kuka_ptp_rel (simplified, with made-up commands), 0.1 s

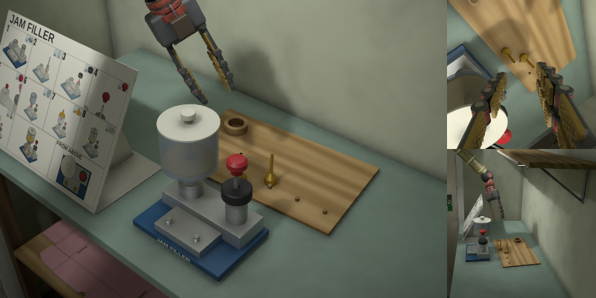R joints -16 37 26 72 -37 36 146, 784 108 228, 34 -28 -90, 91 -14 39, 44. Torso joints 404. Camera 282 -686 810, 44 66 -62, 83 -55 0

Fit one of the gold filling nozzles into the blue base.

PTP_REL {A1 -1.13, A2 4.60, A3 -1.48, A4 -3.25, A5 -2.46, A6 4.90, A7 -4.92}
